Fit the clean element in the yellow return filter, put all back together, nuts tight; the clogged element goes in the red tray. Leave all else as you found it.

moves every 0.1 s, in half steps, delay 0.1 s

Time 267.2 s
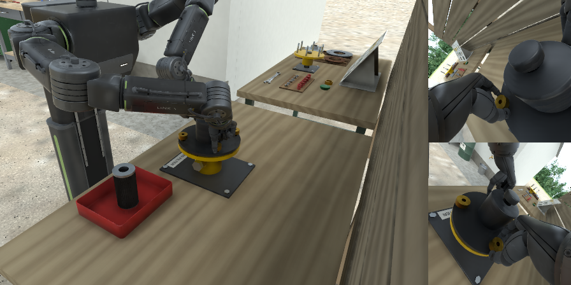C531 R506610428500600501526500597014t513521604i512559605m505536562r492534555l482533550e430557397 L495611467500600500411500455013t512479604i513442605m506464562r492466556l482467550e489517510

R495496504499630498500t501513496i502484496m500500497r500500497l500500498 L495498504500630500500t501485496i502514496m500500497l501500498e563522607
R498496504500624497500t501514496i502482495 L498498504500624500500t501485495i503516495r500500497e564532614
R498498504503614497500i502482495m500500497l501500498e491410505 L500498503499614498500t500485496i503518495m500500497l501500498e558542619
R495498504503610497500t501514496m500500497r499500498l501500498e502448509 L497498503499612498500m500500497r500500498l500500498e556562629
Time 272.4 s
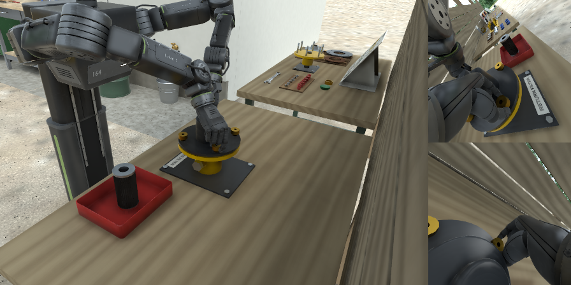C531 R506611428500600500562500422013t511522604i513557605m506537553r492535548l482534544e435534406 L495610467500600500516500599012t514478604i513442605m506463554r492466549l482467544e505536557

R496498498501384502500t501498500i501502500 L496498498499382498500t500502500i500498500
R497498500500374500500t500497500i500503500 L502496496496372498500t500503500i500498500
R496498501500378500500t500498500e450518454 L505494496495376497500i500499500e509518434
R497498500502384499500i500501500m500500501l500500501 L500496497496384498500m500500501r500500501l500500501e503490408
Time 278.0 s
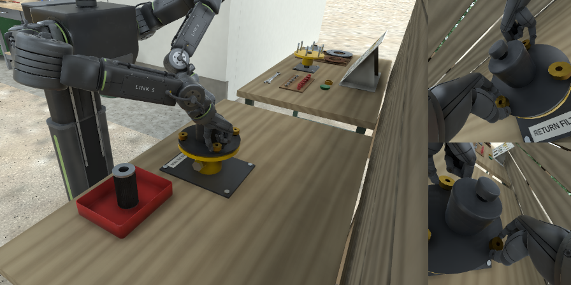C531 R506611427499600499591502540011t513523604i513556605m505536559r492534553l482533548e420542391 L495611466500600501409500540011t515477604i512443605m505464559r492466552l483467548e498519529

R498494501500624497500r500500498l500500498 L500498506497622500500r500500498l500500498e537586637
R500494503499630496500 L500498506499630498500e520568612
R500494503499626496500t503514496m500500498r500500498l500500498e563494551 L500498506497626500500m500500498r500500498l500500498e505526570
R500496503497612497500e567488559 L500498503496612501500e497496527
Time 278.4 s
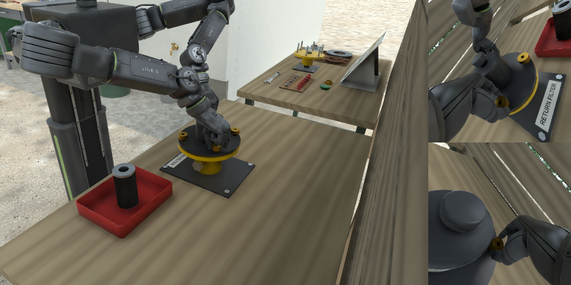C531 R506611428498600501596502472011t512523604i513557605m505536556r492534551l482533546e424540394 L495611467500600502457498590011t514477604i513443605m506464556r492466550l482467545e505531551

R498496501499598498500e563472567 L503496500496594501500e502514514
R497496503497580500500t503512497i502488497m500500499r500501499e556464568 L503496500494576500500t500491498i502513497r500499499l500499499e509548513
R498494501497528500500t501504499i501496499m500501500r500501500 L503496500496526501500t500496499i501504499r500499500l500499500
R498496501498474501500t500499500i500501500m500500501r500500501e492478499 L500498500498472501500t499500500i500499500m500500501r500500501l500500501e503512510
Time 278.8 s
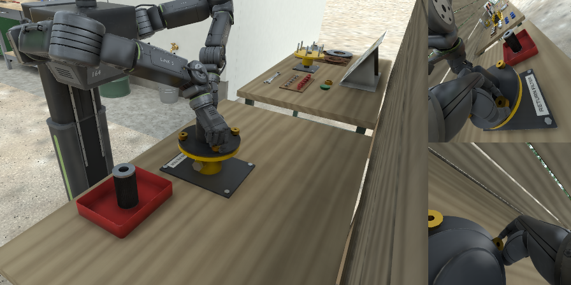C531 R506611428500600501564500423011t512523604i513556605m505536554r492534549l482533544e434536404 L495611467501600501515499599011t514477604i513443605m506464554r492466548l482467544e505534556

R498496501500430500500i500501500l500500501 L497500500500430500500t499501500i500499500e505526515
R496498501501400502500t501499500i500502500 L496500498500400500500t499502500i499499500
R496500501500380500500t500498500i500502500e442500447 L502498499497380500500t500503500i500499500
R497500500500376500500t500497500i500503500 L505496496496374498500i500499500
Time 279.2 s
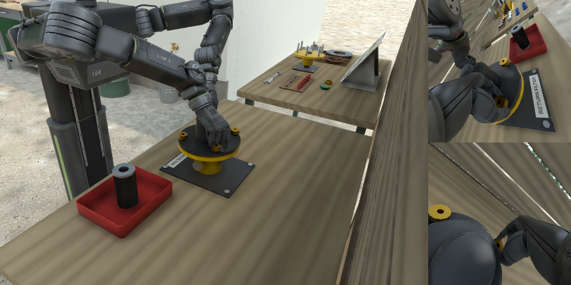C531 R506610428500600500583500444014t512521604i513559605m505536555r492534550l482533545e431533401 L494611468500600502488498599014t513478604i513439606m506464555r492466549l482467545e506539558

R497498500500382500500t499497500 L502494496495380497500e508516430
R497496500502392499500t500498500i500501500m500500502r500500501l500500501e472516474 L497496497497388497500e503486408
R499496498502398499500m500500504r500500502l500500502e476560466 L497496500497396497500t500501500m500500501r500500501l500500501e490456390
R502496499503402497500m500500505l500500503e477606461 L497498500500400497500t500502500m500500504r500501502l500500502e480436385
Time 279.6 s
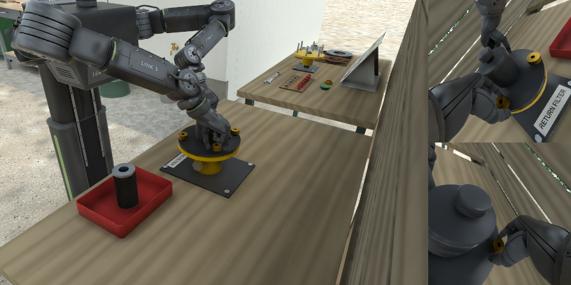C531 R506611428498600499599502511019t512518604i513561605m505536556r492534550l482533545e423533395 L495611467499600500426499567016t513480604i513439606m506464555r492466549l482467545e507542549

R500498497503396497500t501500500m500500504r500500502l500500503e491628474 L499498498502396499500i499500500m500500505r500502503l500500503e461412372
R497500497504382499500m500500502l500500503 L500500500503382500500m500500505e437400356
R494500500504368499500t501505500i500495500m500500502r500500503 L501498502503370497500t500496500i500505499m500500504r500499504l501500504e419404354
R495498504504360499500 L501496504503360497500i500506499e414426366
